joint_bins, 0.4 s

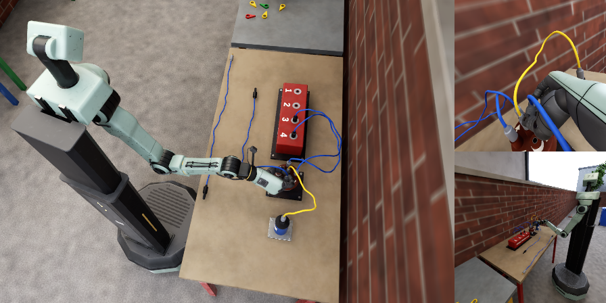R joints 83 18 101 8 -53 59, 233 -691 1013, 69 -49 -54, -55 -83 5, 0, tips 25 46 125, 26 63 127, 8 54 76, -14 52 68. Torso joints 646. Base. Camera -394 -768 2345, 42 24 -88, 41 -91 -6

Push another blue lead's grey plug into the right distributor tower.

130 130 124 131 129 125 0 128 128 128 128 128 128 128 128 128 128 128 128 128 128 128 128
